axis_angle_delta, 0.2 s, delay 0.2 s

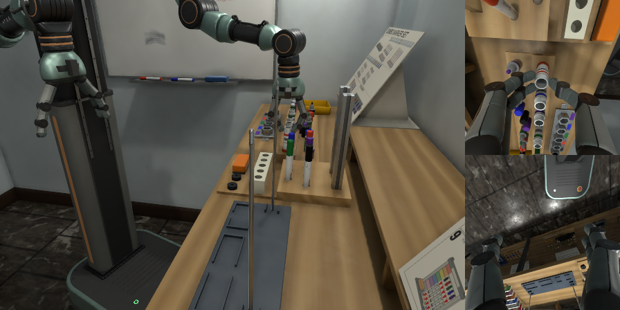R 243 -241 997, 0 0 -100, 0 100 0, 126, tips 0 -75 146, 12 74 147, -12 74 147. L 569 204 903, 3 1 -100, -94 -33 -3, 19, tips 0 18 145, 12 -18 146, -12 -17 147. Base. Camera 895 -613 1201, -49 77 -41, 85 53 -2

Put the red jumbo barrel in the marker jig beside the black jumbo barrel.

right position: 0.0 0.0 0.0
left position: 0.0 -0.1 -0.1; rotation: 0.02 -0.99 -0.15 0.1; gripper: 0.0; thumb: 0.0 -0.3 0.0; index: 0.0 0.3 0.0; middle: 0.0 0.5 -0.1
base: 0.0 0.0 0.0
